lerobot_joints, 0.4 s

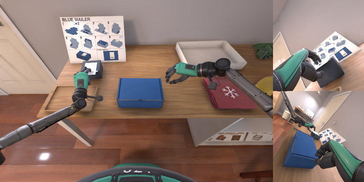R joints 33 49 -35 86 111 -54 -68, 516 -172 136, 14 40 -91, 34 84 42, 5, tips 15 37 125, 21 57 125, 4 57 126, -13 57 121, -28 59 110. L joints 31 43 -62 74 -79 -48 136, 623 288 78, 86 9 -50, -50 -2 -86, 29, tips 15 -25 125, 24 -68 125, 6 -69 126, -10 -40 66, -21 -39 60. Torso joints 315. Base. Head 0 49. Camera 102 0 584, 61 0 -79, 0 -100 0
{"right_j1.pos": 32.9, "right_j2.pos": 48.6, "right_j3.pos": -35.5, "right_j4.pos": 86.1, "right_j5.pos": 110.6, "right_j6.pos": -54.4, "right_j7.pos": -68.1, "right_grip.pos": 5, "right_thumb_x.pos": 15.3, "right_thumb_y.pos": 36.9, "right_thumb_z.pos": 124.8, "right_index_x.pos": 20.8, "right_index_y.pos": 56.9, "right_index_z.pos": 125.1, "right_middle_x.pos": 4.0, "right_middle_y.pos": 57.2, "right_middle_z.pos": 125.6, "right_ring_x.pos": -12.6, "right_ring_y.pos": 57.5, "right_ring_z.pos": 121.4, "right_little_x.pos": -27.9, "right_little_y.pos": 59.4, "right_little_z.pos": 109.6, "left_j1.pos": 30.9, "left_j2.pos": 42.8, "left_j3.pos": -61.5, "left_j4.pos": 74.1, "left_j5.pos": -78.9, "left_j6.pos": -48.5, "left_j7.pos": 136.4, "left_grip.pos": 30, "left_thumb_x.pos": 14.8, "left_thumb_y.pos": -24.6, "left_thumb_z.pos": 124.6, "left_index_x.pos": 23.5, "left_index_y.pos": -68.5, "left_index_z.pos": 125.0, "left_middle_x.pos": 6.2, "left_middle_y.pos": -68.5, "left_middle_z.pos": 125.6, "left_ring_x.pos": -9.8, "left_ring_y.pos": -40.0, "left_ring_z.pos": 66.4, "left_little_x.pos": -21.3, "left_little_y.pos": -39.3, "left_little_z.pos": 59.8, "t1.pos": 315.5, "forward.pos": 0.0, "left.pos": 0.0, "turn_left.pos": 0.0, "pan.pos": 0.0, "tilt.pos": 48.8}

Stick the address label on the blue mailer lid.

{"right_j1.pos": 32.9, "right_j2.pos": 48.6, "right_j3.pos": -35.5, "right_j4.pos": 86.1, "right_j5.pos": 110.6, "right_j6.pos": -54.4, "right_j7.pos": -68.2, "right_grip.pos": 6, "right_thumb_x.pos": 15.4, "right_thumb_y.pos": 37.0, "right_thumb_z.pos": 124.8, "right_index_x.pos": 20.8, "right_index_y.pos": 57.4, "right_index_z.pos": 125.5, "right_middle_x.pos": 4.2, "right_middle_y.pos": 57.6, "right_middle_z.pos": 125.1, "right_ring_x.pos": -12.6, "right_ring_y.pos": 57.9, "right_ring_z.pos": 121.4, "right_little_x.pos": -27.8, "right_little_y.pos": 59.3, "right_little_z.pos": 109.6, "left_j1.pos": 31.9, "left_j2.pos": 41.7, "left_j3.pos": -61.6, "left_j4.pos": 72.0, "left_j5.pos": -79.4, "left_j6.pos": -47.6, "left_j7.pos": 137.3, "left_grip.pos": 30, "left_thumb_x.pos": 15.3, "left_thumb_y.pos": -25.6, "left_thumb_z.pos": 124.1, "left_index_x.pos": 23.6, "left_index_y.pos": -68.6, "left_index_z.pos": 125.1, "left_middle_x.pos": 6.1, "left_middle_y.pos": -69.0, "left_middle_z.pos": 124.8, "left_ring_x.pos": -9.9, "left_ring_y.pos": -40.3, "left_ring_z.pos": 66.9, "left_little_x.pos": -21.1, "left_little_y.pos": -39.3, "left_little_z.pos": 60.2, "t1.pos": 315.5, "forward.pos": 0.0, "left.pos": 0.0, "turn_left.pos": 0.0, "pan.pos": -0.1, "tilt.pos": 48.7}
